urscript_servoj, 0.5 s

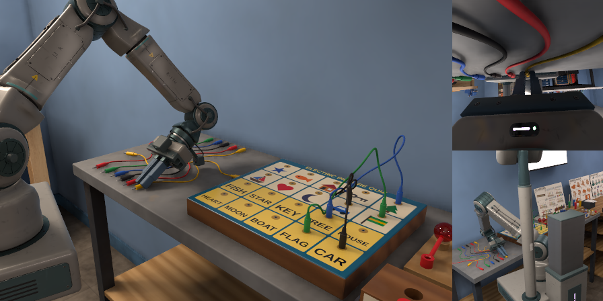R joints -40 49 -36 107 15 89 -22, 363 70 835, -81 -19 -56, 23 -97 0, 10. Torso joints 438. Base. Camera 97 -759 1222, 48 81 -34, 86 -51 0
servoj([-0.6989, 0.8537, -0.6248, 1.8627, 0.2693, 1.5614, -0.3800])
rq_move(233)
set_torso([0.438])
set_base([0.000, 0.000, 0.0000])

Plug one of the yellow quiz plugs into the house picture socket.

servoj([-0.7133, 0.8027, -0.6327, 1.8826, 0.2593, 1.5535, -0.3778])
rq_move(255)
